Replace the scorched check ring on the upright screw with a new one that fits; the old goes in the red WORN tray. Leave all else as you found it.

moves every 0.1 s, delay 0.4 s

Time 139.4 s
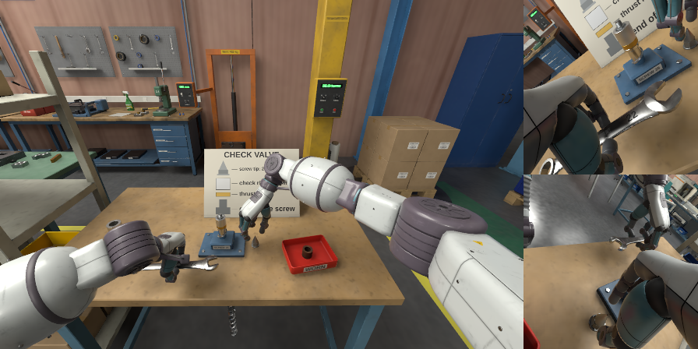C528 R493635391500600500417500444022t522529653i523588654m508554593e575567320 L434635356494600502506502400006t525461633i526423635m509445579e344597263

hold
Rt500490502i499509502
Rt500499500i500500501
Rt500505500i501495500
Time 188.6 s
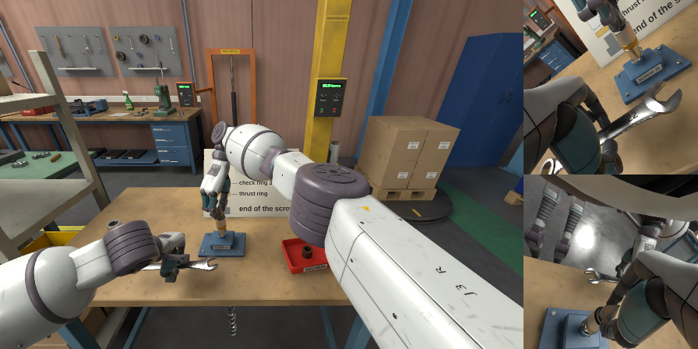C528 R463608390500600500458500409006t522539652i524578654m509554589e525551323 L434635356494600502506502400006t525461633i526423635m509445579e344597263

R502498500500547500500t504526491i505474490m500500496
R502498500500552501500t503524492i504476491m500500497e585505498
R502498500500552502500t503523492i503477492m500501497
R501498499500548503500t504522493i503478492e565489492
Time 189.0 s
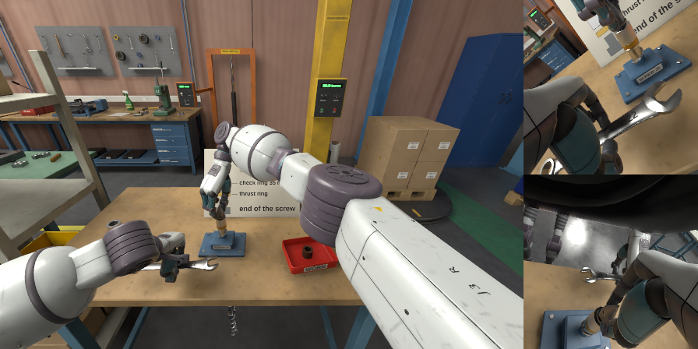C528 R464608391501600500445500416005t521540652i524577654m509554584e534552324 L434635356494600502506502400006t525461633i526423635m509445579e344597263

R501498499500544503500t504521493i503478493m500501499
R500498498501542502500i503479493e542471491
R500498498501538502500t504520493i503480493
R499498498501534502500t504519494i503481494e519463494
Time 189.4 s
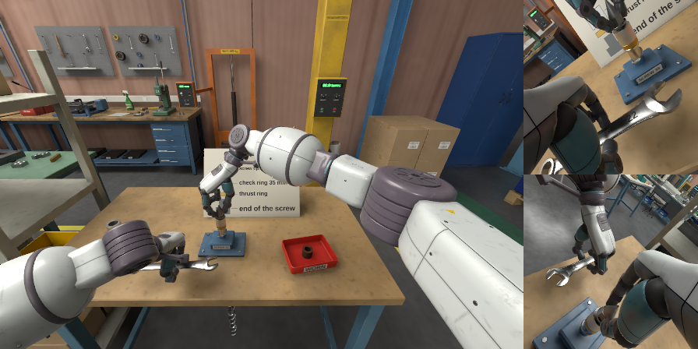C528 R464608391503600500405503469005t521540652i524577654m509555580e563553324 L434634356494600502506502400006t525461633i526423635m509445579e344597263

R499499498500532502500i503482494
R499499498500531501500
R499499497500531500500e499472497
R498499497500531500500e497491500
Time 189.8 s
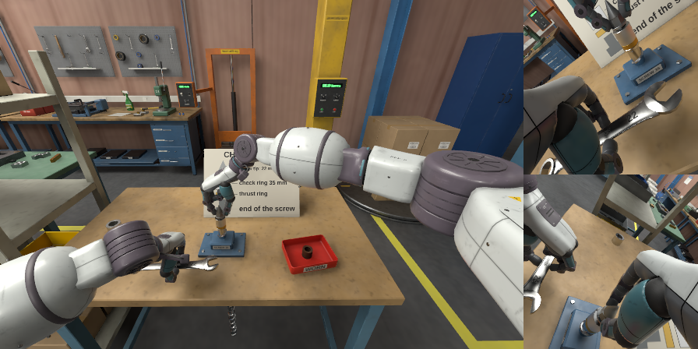C528 R464608391502600500404502527006t521539653i524577654m509555579e580543321 L434635356494600502506502400006t525461633i526423635m509445579e344597263

R498499498500532500500e497509502
R498499498501536500500e493527505
R498499498501543499500e485539507
R498500498500550499500
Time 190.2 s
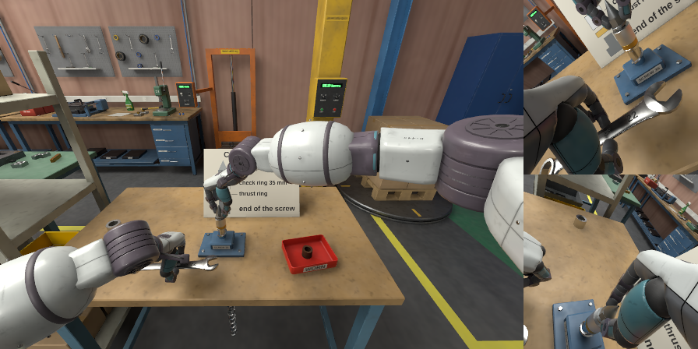C528 R465608391500600499425501566006t521539653i524577655m509556579e582530319 L434635356494600502506502400006t525461633i526423635m509445579e344597263

R497500498500555499500
R497499499501552499500
R497499499501539498500
R497499499500524498500e471498504
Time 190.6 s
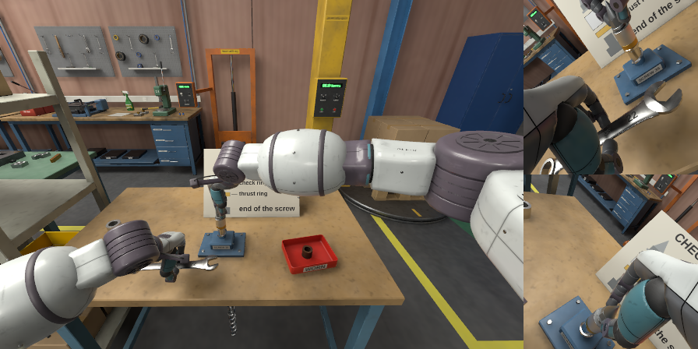C528 R465608391500600499466501594006t521539652i524577654m509556579e579539321 L434635356494600502506502400006t525461633i526423635m509445579e344597263

R497499500500511498500t506520494
hold
hold
hold
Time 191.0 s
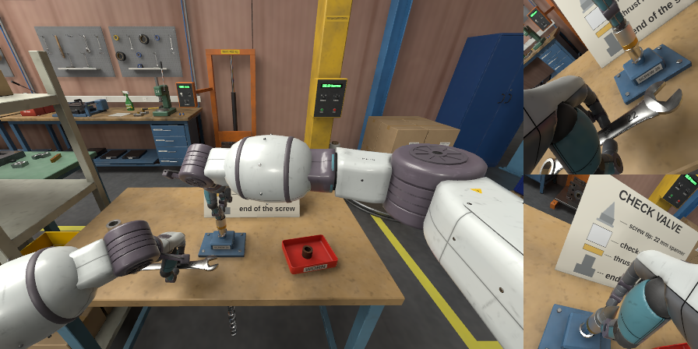C528 R465608391499600500533501594006t520539652i524577654m509556579e565543324 L434635356494600502506502400006t525461633i526423635m509445579e344597263

R499500500t507520494
hold
R499500500
hold
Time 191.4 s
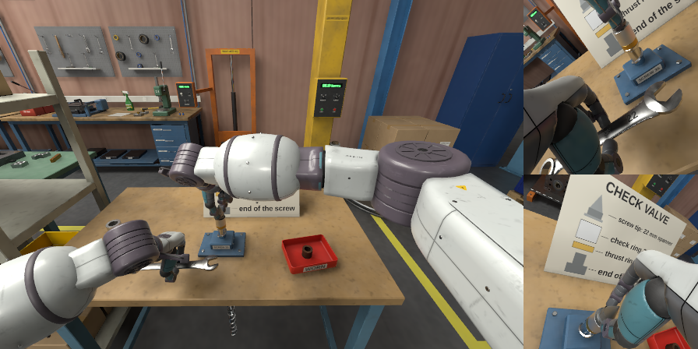C528 R465608390500600500542500591006t520539653i524577654m509556579e561542325 L434634356494600502506502400006t525461633i526423635m509445579e344597263

Rt503514496i501488496
Rt500504499i500496499
Rt499500500i501500500
Rt500499500i501500500
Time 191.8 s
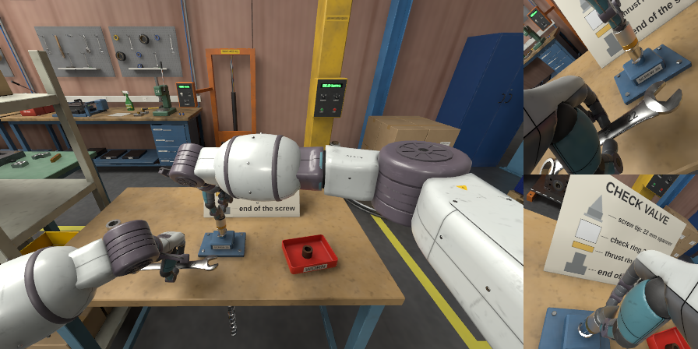C528 R465608390501600500542500591006t522539653i524577654m509556579e561542325 L434634356494600502506502400006t525461633i526423635m509445579e344597263

Ri500501500
Rt501499500
Rt501497500i500503500
Rt501497500i500503500
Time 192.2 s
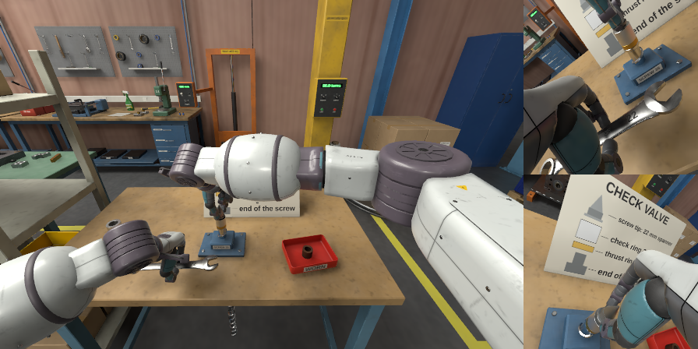C528 R465608390501600500542500591008t521538653i524578655m509556579e561542325 L434634356494600502506502400006t525461633i526423635m509445579e344597263

hold
Rt500499500i499501500m500499506 Lt501490495
R500500500500498500500i499501500m500498509
R499499500500492500500m500498509
R499499501500482501500t500499500m500500503
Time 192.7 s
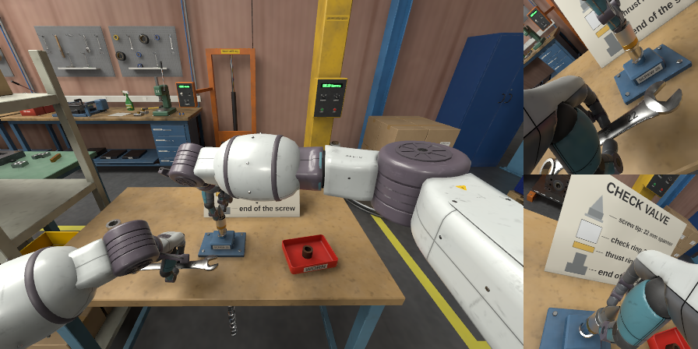C528 R465608390501600500542500591014t522534653i524582655m509556579e561542324 L434634356494600502506502400006t525461633i526423635m509445579e344597263

R499499501500465501500i500501500m500500503e534499495
R501500500500451501500m500500503
R502499500501446501500e547500490
R501500500500448502500m500501502e535483491
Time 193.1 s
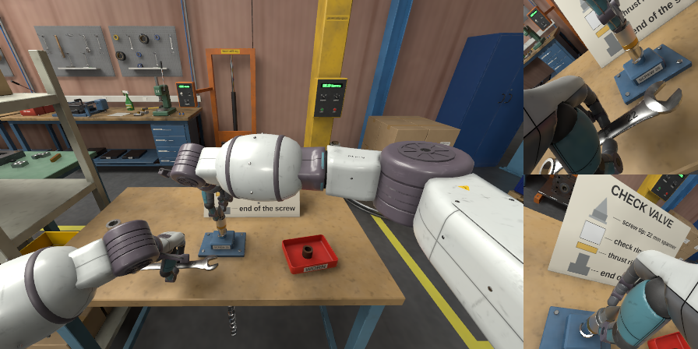C528 R464608390501600500535500594013t522534653i523583655m509553588e562542324 L434634356494600502506502400006t525461632i526423635m509445579e344597263

R499498500500454502500m500501502e522467492
R499498501500462502500e513473494
R500498501500466502500e508491497
R501499501499468502500
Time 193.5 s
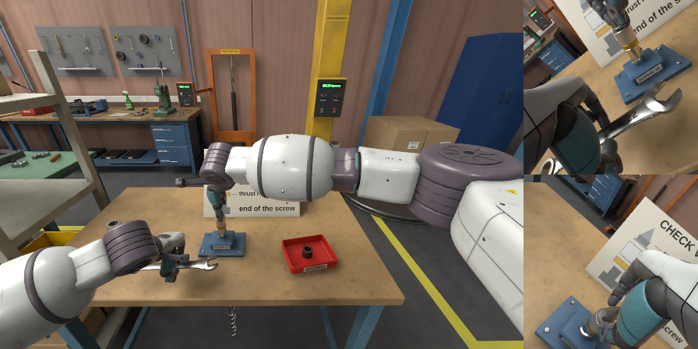C528 R464608391502600500471501596015t522533653i523584655m509553591e576542322 L434634356494600502506502400006t525461632i526423635m509445579e344597263

R501499501499468502500
R501500501499468501500
R500500501500468501500e492532504
R499500500499466501500
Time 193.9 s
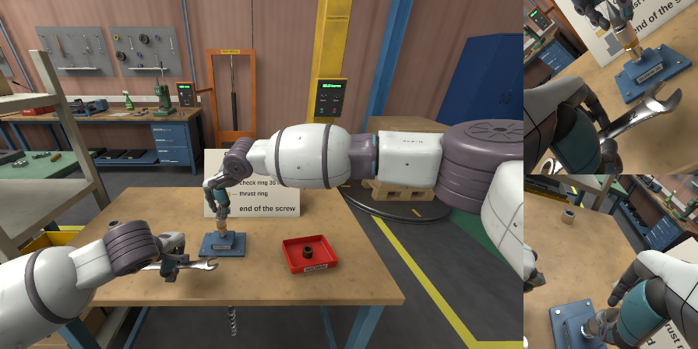C528 R464608391502600501426501567015t522533653i523584655m509554592e582532320 L434634356494600502506502400006t525461632i526423635m509445579e344597263

R499499500499463500500
R499500500499460500500e464522507
R499500500500457500500
R499501500500453500500
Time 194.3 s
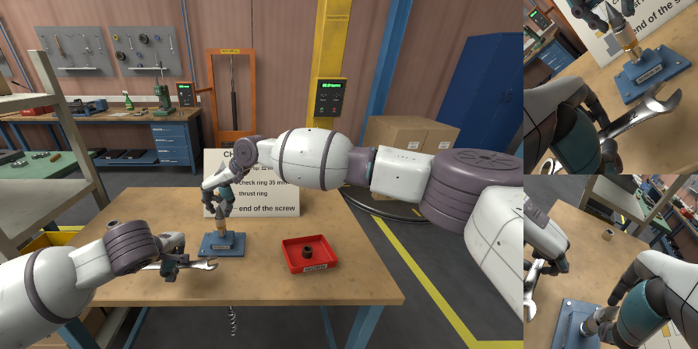C528 R464608391500600501404500528015t522533653i523584655m509554592e582543320 L434634356494600502506502400006t525461632i526423635m509445579e344597263

R498501499500450499500e427501508
R497501499499448498500
R498500499500451498500t500501500i500498500
R498501498500462498500
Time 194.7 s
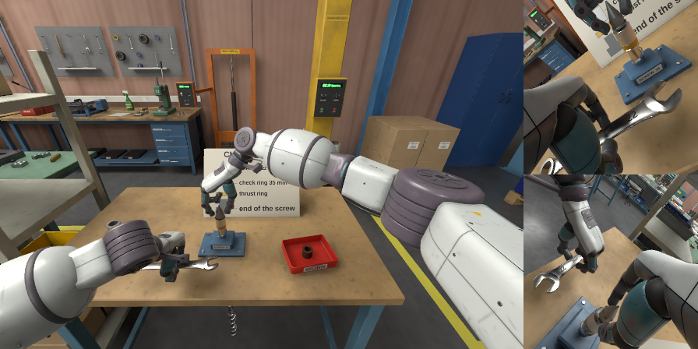C528 R464608391499600501404500471015t522533653i523584655m509554593e569553323 L434634356494600502506502400006t525461632i526423635m509445579e344597263

R500499499500476498500t500508498i501491498m500500498
R501498499500488497500t500501500i500499500m499500500
Rt500502501i500497501
Rt500500501i500498500m500500501
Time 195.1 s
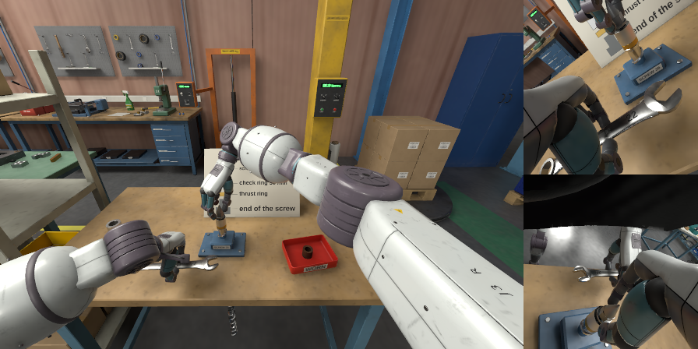C528 R464608391498600500445499417014t522533653i523583655m509554593e540553325 L434635356494600502507502400006t525461632i526423635m509445579e344597263

Rt501515496i502484495m500500498
Rt503526491i505473490m500500496
R500500500500503500500t503528490i505472489
R501500500500510500500t503529489i505471488m500500496e520499504
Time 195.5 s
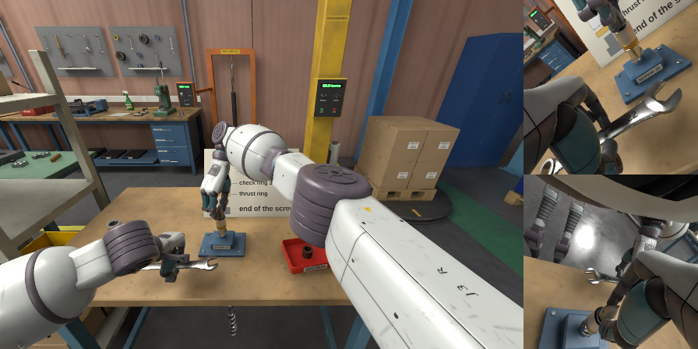C528 R464608390499600500458500409010t522536653i523580655m508554592e526551323 L434634356494600502506502400006t525461632i526423635m509445579e344597263

R501499501500520500500t503528490m500500496
R501499501500534500500t503527490i505473489m500500496
R501499501500546501500t502525491i504474490m500500496e581510504
R502499500500552502500t502524492i502476491m500500496
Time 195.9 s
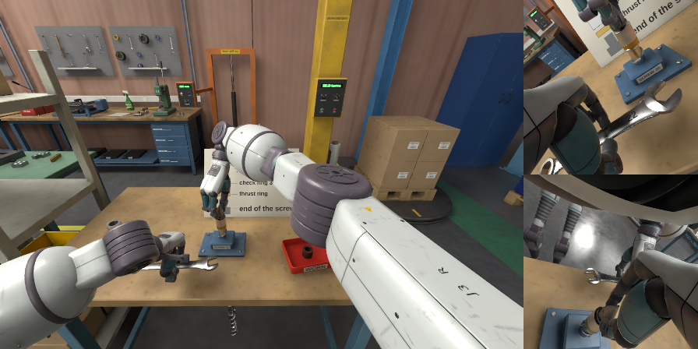C528 R464608390500600500456500410005t522539652i524576654m508554589e527551323 L434634356494600502506502400006t525461632i526423635m509445579e344597263

R502498499500552502500t503522493i501477492m500500496e579501494
R501498500500549502500t503521493i504478492m500501497e565489492
R500498500500545502500t503520494i504479493m500501498e553478491
R500499499500542502500t502518494i503481493m500501498
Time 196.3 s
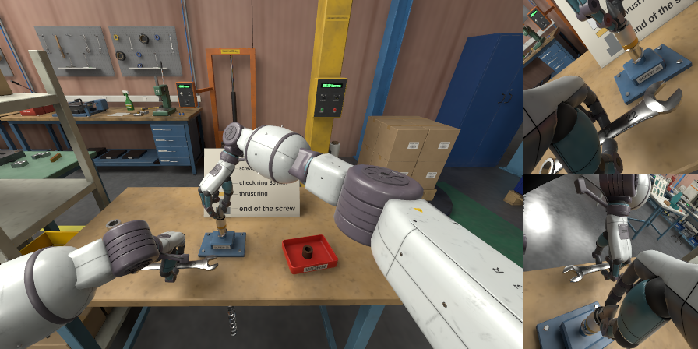C528 R464608391502600500418502443005t522540652i525576654m508554583e548553325 L434634356494600502506502400006t525461632i526423635m509445579e344597263

R500499498501538502500t502518495i502483494e529468493
R500499498501534502500t502517495i502484495
R499499498501532502500
R499499498500531501500e503460495
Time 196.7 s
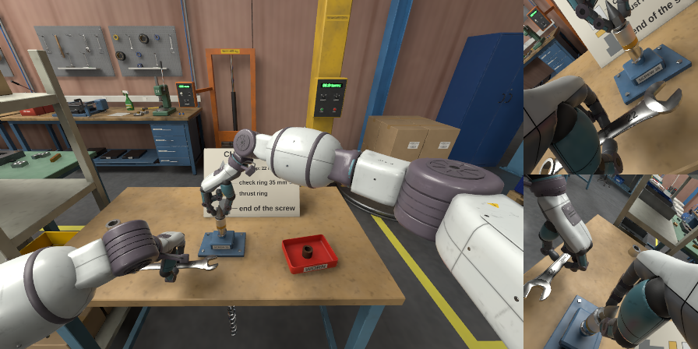C528 R464608391502600499400502506006t522539653i525576654m508555579e573548322 L434634356494600502506502400006t525461632i526423635m509445579e344597263

R499499498500531500500e497468497
R499499498500531500500e497486499
R499499498501531500500t504515495i502485495e500508501
R499500499501534500500t504515496e497525504
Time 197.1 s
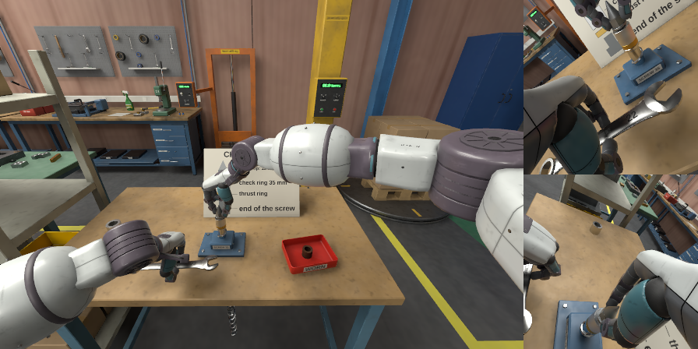C528 R464608391500600499415501552006t521539653i524576654m508556578e582536320 L434634356494600502506502400006t525461632i526423635m509445579e344597263

R499500499501541499500e488539507
R498500499500548499500t504516496
R498500499500554499500t503517495i503484495
R497500499501554499500
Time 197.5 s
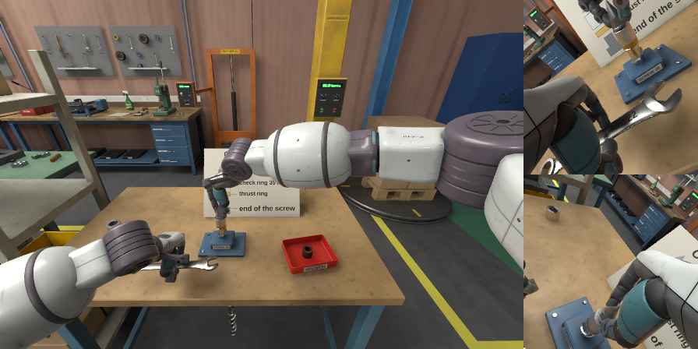C528 R465608391500600499444501583006t521539652i524577655m508556578e581529319 L434634356494600502506502400006t525461632i526423635m509445579e344597263

R497500499501542498500
R497500499500527498500
R498500500500513498500
hold
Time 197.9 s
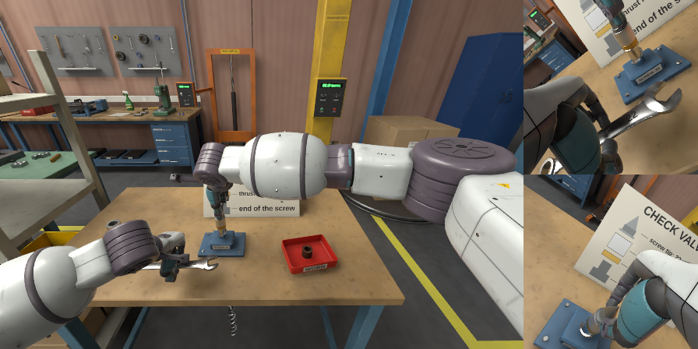C528 R465608391499600499509501600006t521539653i524576654m508556578e573540322 L434634356494600502506502400006t525461632i526423635m509445579e344597263

Rt507516495i502485495
hold
Rt505511497i501489497
Rt501503499i500497499
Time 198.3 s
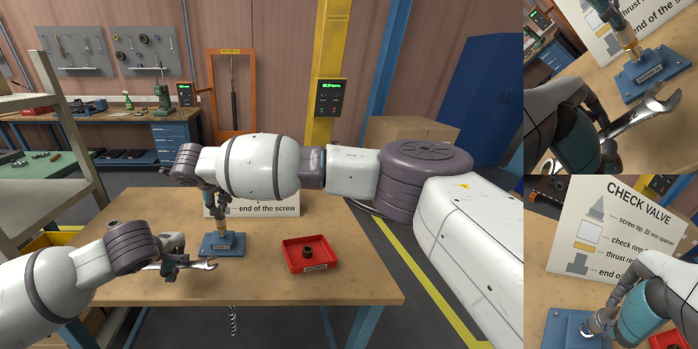C528 R465608390500600500542500591006t519539653i525576655m508556578e561541324 L434634356494600502506502400006t525461632i526423635m509445579e344597263

Rt499500500i500501500
Rt500499500
hold
Rt501499500i500501500
Rt501497500i500503500
Rt502493500i499508500m500499505
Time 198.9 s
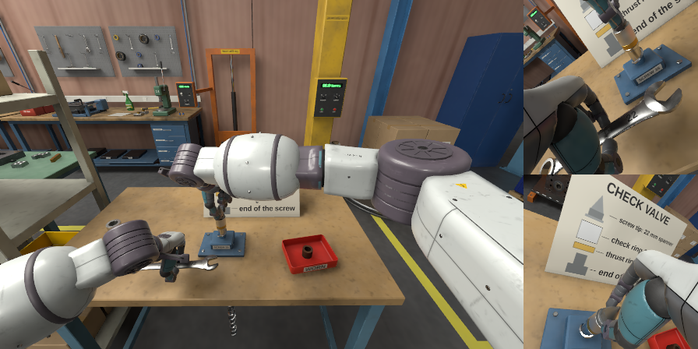C528 R465608390500600500542500591008t518538652i524578655m508556578e561541324 L434634356494600502506502400006t525461632i526423635m509445579e344597263

Rt502490501i498510500m500498509
Rm500498509
Rt502496500m500500508
Rt501499500m500501506
